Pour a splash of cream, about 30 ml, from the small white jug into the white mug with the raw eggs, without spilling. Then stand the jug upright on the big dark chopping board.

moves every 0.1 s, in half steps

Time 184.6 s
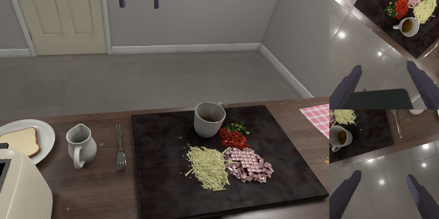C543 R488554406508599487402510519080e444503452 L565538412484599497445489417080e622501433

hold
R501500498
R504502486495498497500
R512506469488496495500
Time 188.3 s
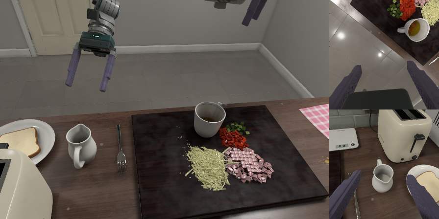C543 R456594369486555418401500517080e455562473 L565562412484599497445489417080e622523433

R500544500e500544500 L500546500e500546500
R500542500e500542500 L500542500e500544500
R500534500e496538499 L500534500e500538500
R500520500e496528499 L500520500e498524499
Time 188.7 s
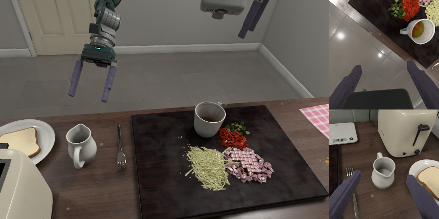C543 R456602369486555418401500517080e455570473 L565569412484599497445489417080e622532433

hold
hold
hold
R500502500
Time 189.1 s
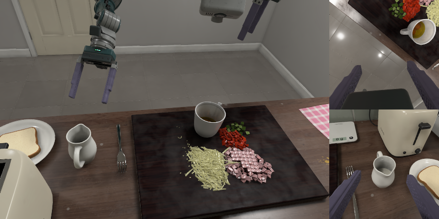C543 R456603369486555418401500517080e454572473 L565571412484599497445489417080e622533433

hold
R499504498
R496522487
R494542473
R493556460499498498500
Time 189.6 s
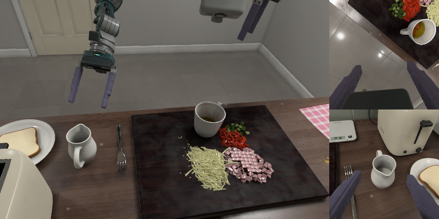C543 R456607366486555418401500517080e455573470 L565571412484599497445489417080e622533433

R492556457
R492550450
R493544446
R493538446
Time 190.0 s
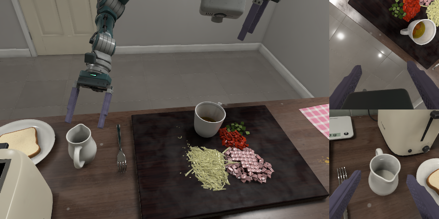C543 R454617356487555418401500516080e459575460 L565571412484599497445489417080e622533433

R494534450
R494528458
R496522466e511490457
R497518476e505488467
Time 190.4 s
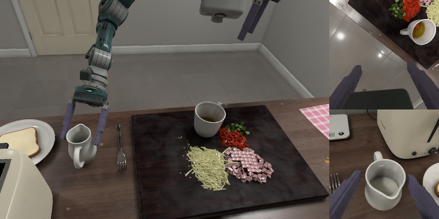C543 R453623348487555418401501516080e462575450 L565571412484599497445488417080e622533433

R496512480
R497508488500500500500
hold
hold
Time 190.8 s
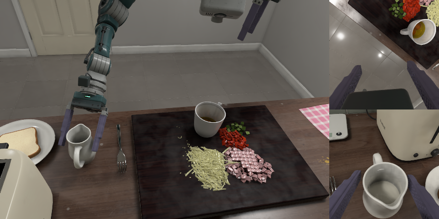C543 R452625345487555417401500516080e463574447 L565571412484599497445489417080e622533433

R501500502500500500460
R501500502500500500460
R500500500500500500460
hold
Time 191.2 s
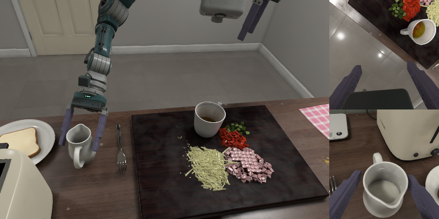C543 R452625345487555417401500516079e463574447 L565571412484599497445489417080e622533433

hold
R500500500500500500460
R500500500500500500460
R500500500500500500490
R500500500500500500490
R500500500500500500490
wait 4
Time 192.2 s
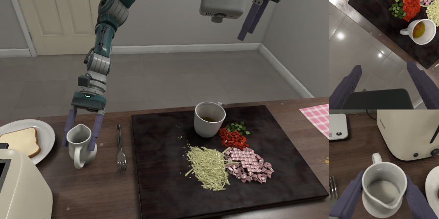C543 R452625345487555417401500516061e463574447 L565571412484599497445489417080e622533433

R502480506
R502460514501502502500
R500450523501514502500
R498458528500526500500
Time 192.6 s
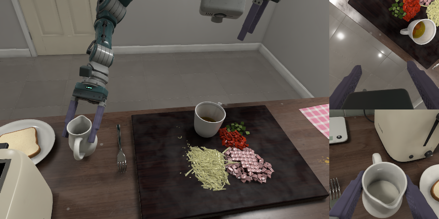C543 R452619348482556419402499521061e461574451 L565571412484599497445489417080e622533433

R494470531498536501500
R491478532498540501500
R492486529498542501500
R494490529498544499500
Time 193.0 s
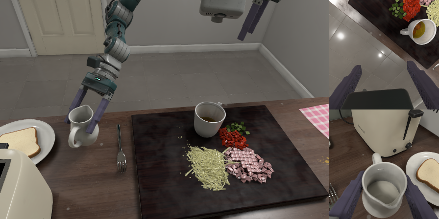C543 R451615355461555427412499547061e466580454 L565571413484599497445489417080e622533433

R496492528498544501500
R496494528500542500500
R496496528500542500500
R496498528500542500500
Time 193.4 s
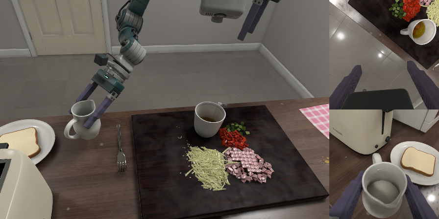C543 R450614360443555439427500568061e476584451 L565571413484599497445489417080e622533433

R496500528500542500500
R498500528500540500500
R498500530500540500500
R498502530500542500500
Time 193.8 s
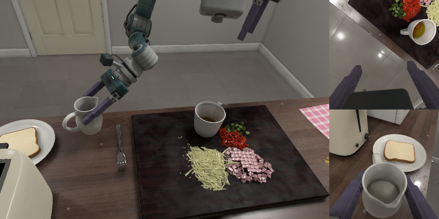C543 R449614367427555460452500588061e484586446 L565571413484599497445489417080e622533433

R498504530500542500500
R498504530500542500500
R499504532500540500500
R499506532500540500500
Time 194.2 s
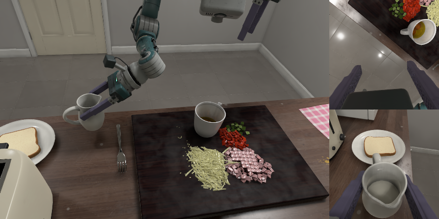C543 R449615373418555482479500598061e491584439 L565571413484599497445489417080e622533433

R501510531500540500500
R501510531500540500500
R502512529500538500500
R501514527500532500500
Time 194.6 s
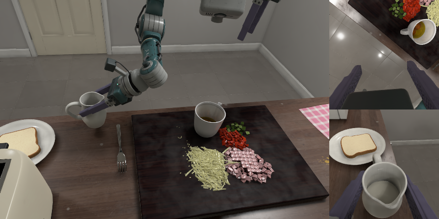C543 R449618379417555505506500600061e496579432 L565571413484599497445489417080e622533433

R502522522500524500500
R501524518500516500500
R501518510
hold
